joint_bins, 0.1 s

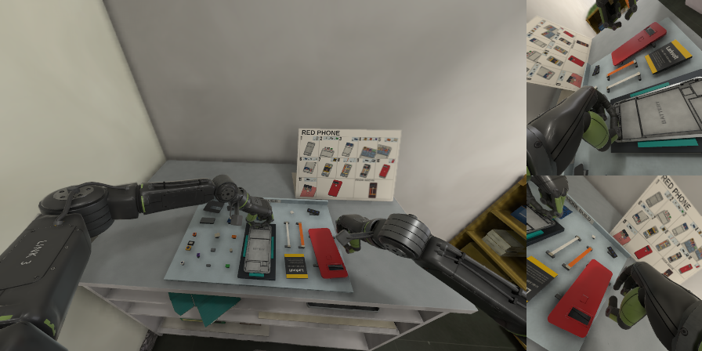R joints 34 56 -40 131 40 -82 48, 425 -214 71, 1 1 -100, 99 14 1, 5, tips 17 33 106, 18 61 108, 6 44 75, -10 40 66, -21 39 60. L joints 82 34 -99 92 93 -41 -17, 497 41 28, 1 0 -100, -33 94 0, 0, tips 18 -40 106, 19 -51 108, 7 -44 68, -10 -41 61, -21 -40 55. Torso joints 376. Base. Camera 109 5 558, 79 6 -61, 7 -100 0

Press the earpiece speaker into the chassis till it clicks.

128 128 128 128 128 128 128 13 128 128 128 128 128 128 128 128 128 128 128 128 128 128 128 128 128 128 128 128 128 128 0 128 128 128 128 128 128 128 128 128 128 128 128 128 128 128 128 128 128 128
